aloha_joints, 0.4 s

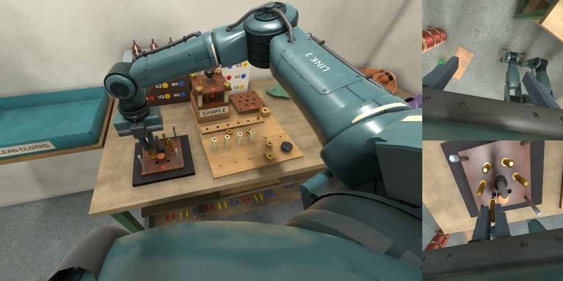R joints 100 17 -110 86 101 -74 82, 485 -49 116, -1 0 -100, -28 -96 0, 9. L joints 0 115 17 117 120 -93 32, 332 365 313, 0 0 -100, 0 -100 0, 110. Torso joints 386. Base. Head -30 48. Camera 98 -39 512, 58 -34 -74, -50 -87 0
[0.006, 2.001, 0.299, 2.047, 2.090, -1.621, 0.556, 1.00, 1.742, 0.305, -1.927, 1.503, 1.769, -1.283, 1.427, 0.08, 0.386, 0.000, 0.000, 0.000, -0.522, 0.832]

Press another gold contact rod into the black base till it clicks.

[0.005, 2.001, 0.299, 2.047, 2.090, -1.621, 0.556, 1.00, 1.706, 0.310, -1.944, 1.503, 1.735, -1.252, 1.430, 0.00, 0.386, 0.000, 0.000, 0.000, -0.522, 0.832]
